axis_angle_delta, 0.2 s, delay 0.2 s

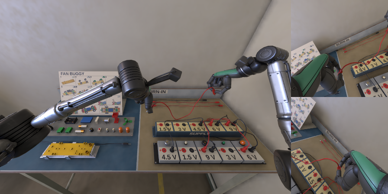R 560 -336 253, -8 11 -99, 94 35 -4, 2, tips 18 34 107, 18 57 109, 6 46 62, -10 44 56, -23 43 51. L 448 -19 250, 2 -23 -97, -100 -9 0, 2, tips 17 -33 108, 18 -55 110, 6 -45 62, -10 -43 56, -22 -42 50. Base. Head 0 31. Camera 133 0 541, 80 0 -59, 0 -100 0

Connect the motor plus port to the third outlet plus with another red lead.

right position: -5.5 0.5 -1.3; rotation: 0.93 0.34 0.09 14.1; gripper: 0.0; thumb: 0.2 1.8 -1.1; index: 0.4 -1.8 -1.3; middle: 0.0 0.0 0.0; ring: 0.0 0.0 0.0; little: 0.1 -0.1 0.0
left position: -7.0 -5.5 -1.7; rotation: -1.00 -0.07 -0.02 15.5; gripper: 0.0; thumb: 0.0 -1.0 -0.6; index: 0.3 1.4 -0.9; middle: 0.0 0.0 0.0; ring: 0.0 0.0 0.0; little: 0.0 0.0 0.0
